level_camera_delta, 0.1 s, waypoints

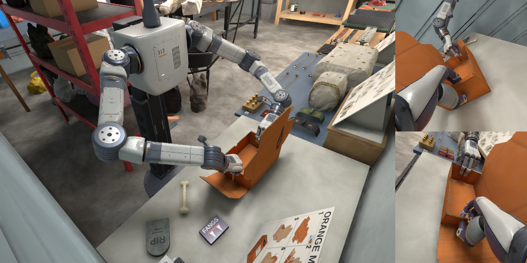R 89 733 598, -7 98 19, 90 -2 44, 0, tips 15 38 105, 20 53 107, 7 45 62, -11 43 56, -22 42 51. L 259 724 758, -16 95 -26, 60 31 74, 9, tips 15 -31 123, 23 -54 124, 6 -56 124, -10 -44 56, -22 -42 51. Base. Camera 1555, -3 65 76, 100 5 0

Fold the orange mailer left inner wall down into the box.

R499511501501500502500t504506498i500495497m500500501r500500500l501499501 L494532506504501503491t502491498i500500500m500500499r500500500l500500500 B500501500
